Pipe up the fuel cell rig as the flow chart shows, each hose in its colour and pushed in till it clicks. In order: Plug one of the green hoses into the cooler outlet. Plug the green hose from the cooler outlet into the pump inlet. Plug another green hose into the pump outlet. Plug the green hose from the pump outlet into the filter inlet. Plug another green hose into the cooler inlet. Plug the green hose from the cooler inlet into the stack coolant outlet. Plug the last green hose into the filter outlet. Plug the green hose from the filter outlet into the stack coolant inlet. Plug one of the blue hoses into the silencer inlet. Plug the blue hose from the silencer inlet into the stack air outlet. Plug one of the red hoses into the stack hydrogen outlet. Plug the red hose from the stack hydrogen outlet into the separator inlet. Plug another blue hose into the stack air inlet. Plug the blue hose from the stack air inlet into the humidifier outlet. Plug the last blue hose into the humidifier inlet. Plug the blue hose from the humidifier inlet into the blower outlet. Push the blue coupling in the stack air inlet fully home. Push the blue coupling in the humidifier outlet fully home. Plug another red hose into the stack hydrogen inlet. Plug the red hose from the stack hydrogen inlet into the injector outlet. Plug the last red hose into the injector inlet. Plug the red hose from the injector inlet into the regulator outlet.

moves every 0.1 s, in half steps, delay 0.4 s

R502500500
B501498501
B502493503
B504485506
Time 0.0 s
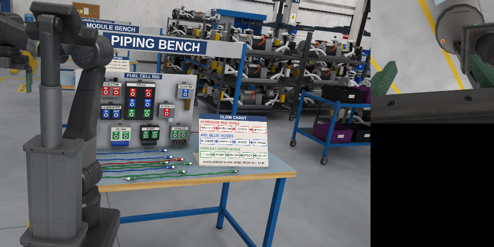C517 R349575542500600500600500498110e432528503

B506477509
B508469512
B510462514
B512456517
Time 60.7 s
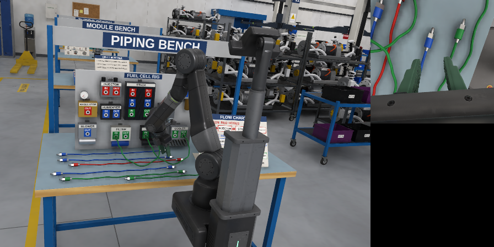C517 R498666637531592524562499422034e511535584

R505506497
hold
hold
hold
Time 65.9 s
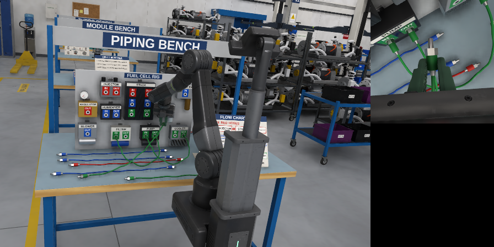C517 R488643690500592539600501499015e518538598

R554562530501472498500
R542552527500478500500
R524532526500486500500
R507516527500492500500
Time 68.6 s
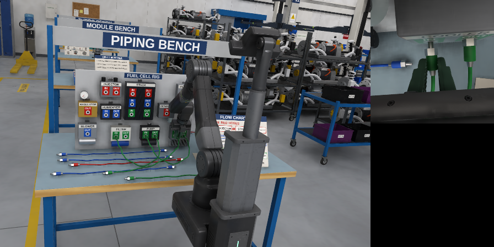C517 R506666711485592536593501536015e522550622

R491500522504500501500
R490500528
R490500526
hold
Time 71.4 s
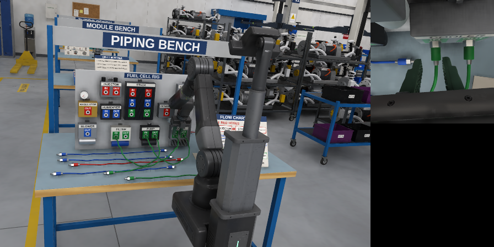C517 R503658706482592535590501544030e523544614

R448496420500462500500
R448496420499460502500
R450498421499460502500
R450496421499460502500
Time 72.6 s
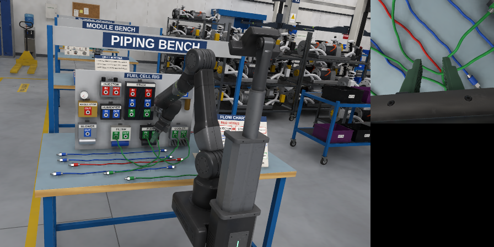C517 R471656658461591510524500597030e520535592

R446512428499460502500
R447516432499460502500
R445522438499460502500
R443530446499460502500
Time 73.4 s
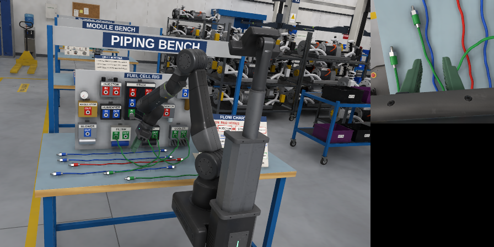C517 R447661628460591487466499594030e508538588

R492524493499492502500
hold
R502498499
hold
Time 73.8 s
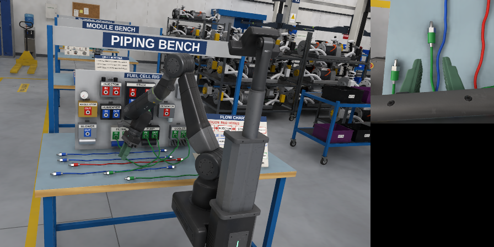C517 R437670621464591478447500585030e497544592

R502498499
hold
hold
R504496501
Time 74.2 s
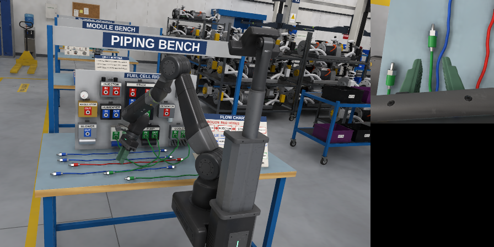C517 R436673620464591477445500583030e496545593

hold
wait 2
R494504492501508498493
R485508485503514497500
R480516482503516497500
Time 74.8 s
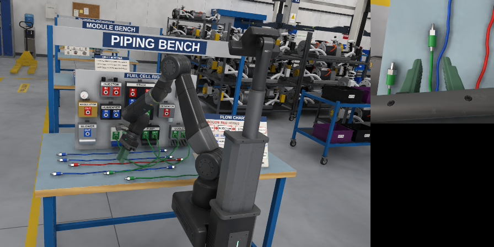C517 R436672621464590477445500583030e496544593

R480520484503514497500
R485524487501510498500
R490524491
R495516496
R501504498500500500500
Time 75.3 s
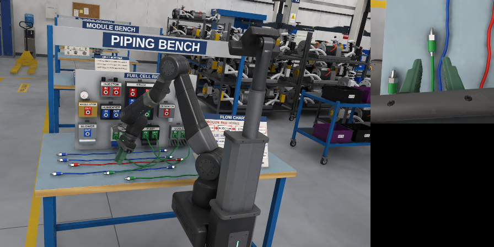C517 R433675618465592481453500588023e492546590

hold
hold
R495516496
R488532492
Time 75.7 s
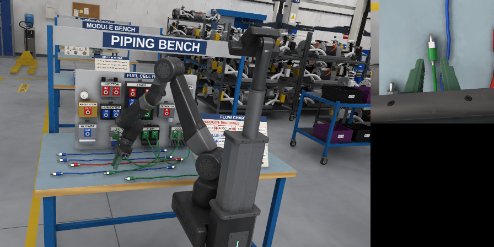C517 R430679617465592482455500590023e489548590

R488532492
R493522494
R497514495
R499508498
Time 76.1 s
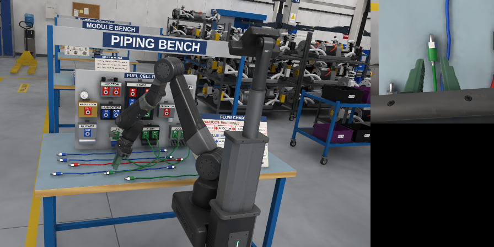C517 R430682616465592482456500590023e487550591

R501504498
hold
hold
R502498499502500501477
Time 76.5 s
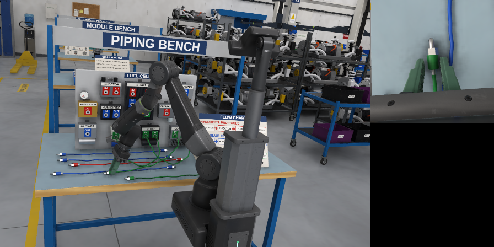C517 R428686615465592483456500590023e484552592

hold
hold
hold
hold
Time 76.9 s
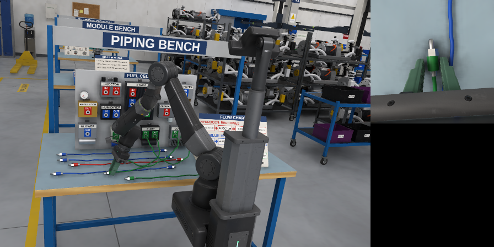C517 R428687615465592483456500590023e483552592

hold
hold
hold
R505468504500504500500
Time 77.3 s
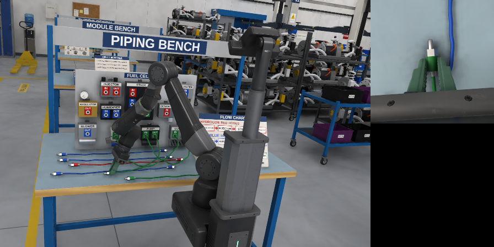C517 R428687615465592483456499590015e483552592

R512436510500512500500
R522422517500522500500
R528426525502532499500
R532434532502536499500
R533438537500538500500
R536446542500538500500
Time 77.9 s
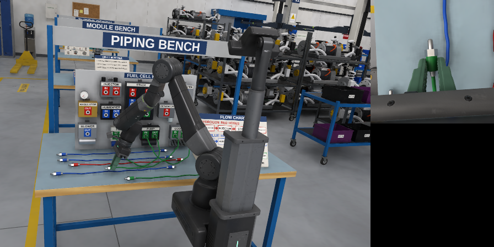C517 R430676617463592486463499593015e491546588

R534450547500538500500
R531456551500538500500
R532460555500538500500
R531464559500536500500
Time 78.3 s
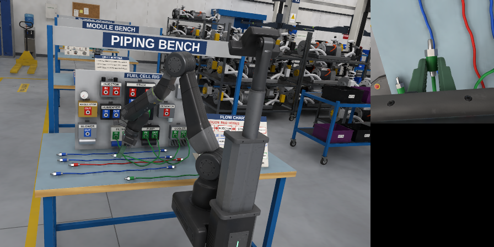C517 R437663625462592497490499600015e503538584

R530466561500536500500
R528468562500538500500
R528468562502538501500
R527470564502538501500
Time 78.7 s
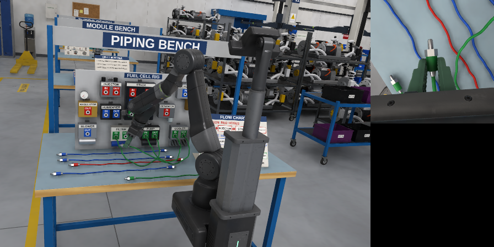C517 R443655636462592507518500598015e510536583

R529472565500538500500
R529472565500538500500
R529472567500536500500
R527472564500536500500
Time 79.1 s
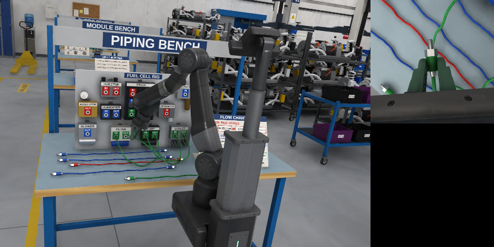C517 R448648650465592518544500590015e514535584

R527472564502538501500
R527472564502538501500
R529472567500538500500
R529470565500538500500
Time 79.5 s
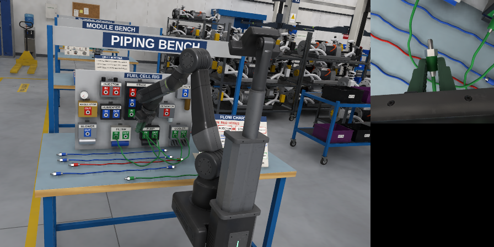C517 R454643664471592525567501574015e515535587

R528472562502536501500
R524476553502532501500
R518480545500526500500
R510486538500516500500
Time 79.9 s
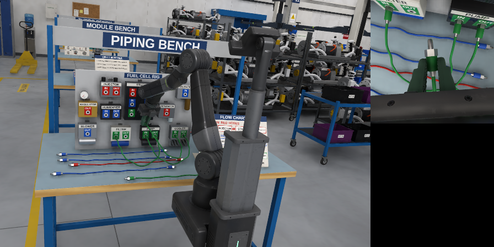C517 R460637678479592532585501552015e515536591

R501492534501508498500
R498496520
R498498506502502501500
hold
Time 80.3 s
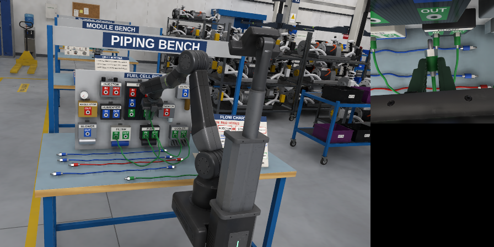C517 R463633689486592536594501535015e514538596

hold
hold
hold
hold
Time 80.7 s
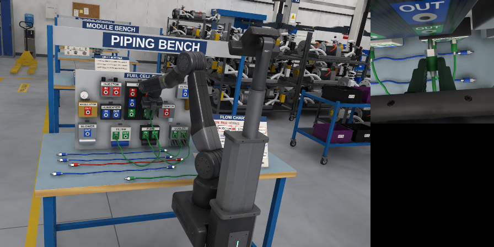C517 R463633692487592537594500534015e512539597

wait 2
R499500504
R495502511
R496500513
R496498513
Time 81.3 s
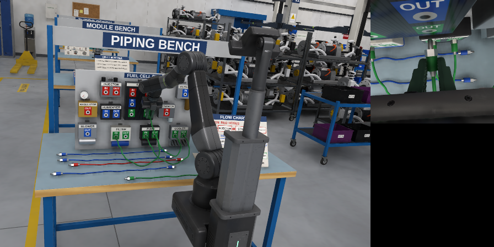C517 R463633692487592537594500534015e512539597

R497498512
R497498512
R497500510
hold
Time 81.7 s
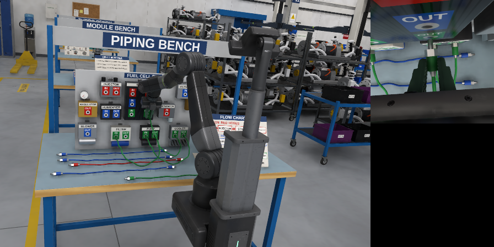C517 R462633694487592537594500534015e511541600

hold
R497502512502500501500
R493502519504500501500
R491502522
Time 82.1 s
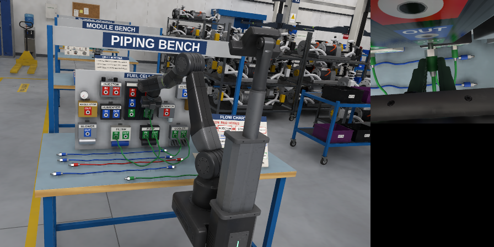C517 R461633696487592537594500533015e510541601

R490502526
R490502526
hold
hold
R498500506501500502500
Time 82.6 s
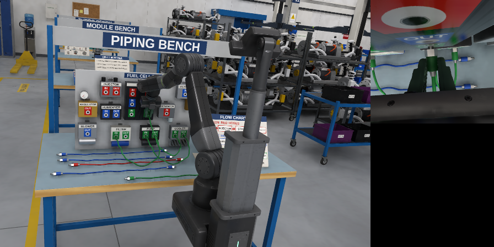C517 R461633698487592537594500533015e509543603

R502500494499500502500
R502500492
hold
hold
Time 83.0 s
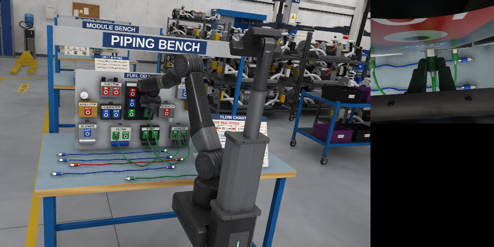C517 R461633698487592537594500533015e509543603

R502500499
R499500502500498500515
hold
R499500502500500500500
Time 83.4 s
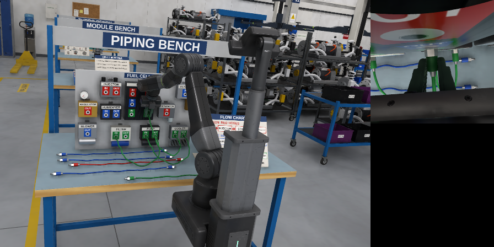C517 R461633698487592537594500533015e510542602

hold
hold
hold
hold
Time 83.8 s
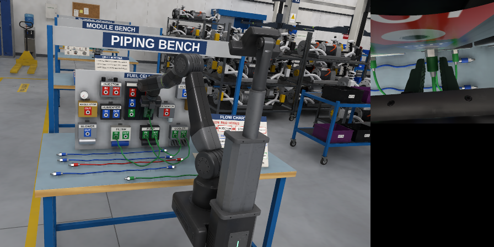C517 R460633698487592537594500534030e509542603

hold
R504474485500498500500
R505450468500494500503
R500450448500482500500
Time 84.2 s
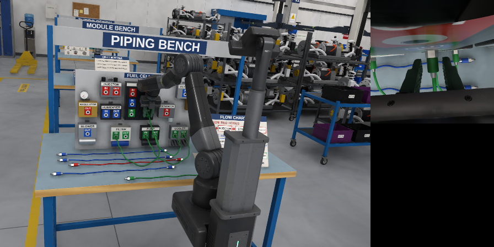C517 R460633698487592537594500533030e509542603

R492470435500470500500
R485486429500462500500
R481494428500462500500
R484502427501462498500
R484508425501462498500
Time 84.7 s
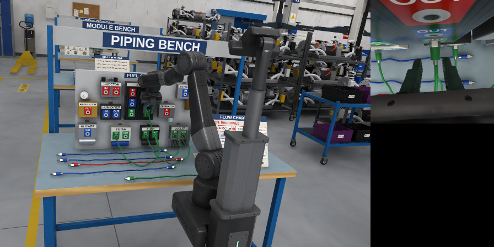C517 R460625691483592535591500542030e514537594

R488514426500462500500
R492520427499462502500
R498528429498462499500
R500532429498462499500
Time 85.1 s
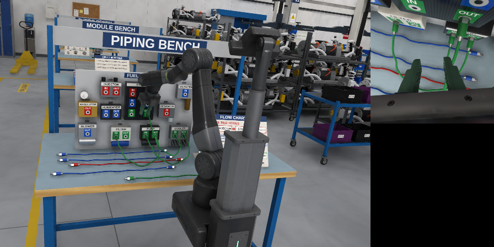C517 R456625675475592530575499566033e519534586

R503538432500462500500
R507540433499462502500
R507542433498462501500
R508544436498462499500
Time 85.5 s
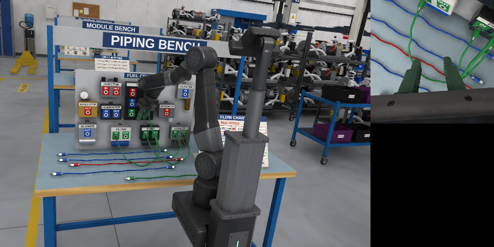C517 R455630660468592522554499584033e522532581

R510544436500460500500
R510546436500460500500
R510546436500462500500
R510548436499462502500
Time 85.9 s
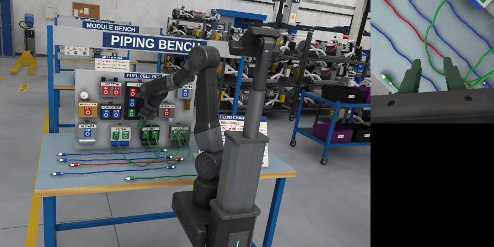C517 R455639646463592511529500596033e523531579

R512548437498462501500
R512548437498462499500
R510548436500462500500
R512546437500462500500
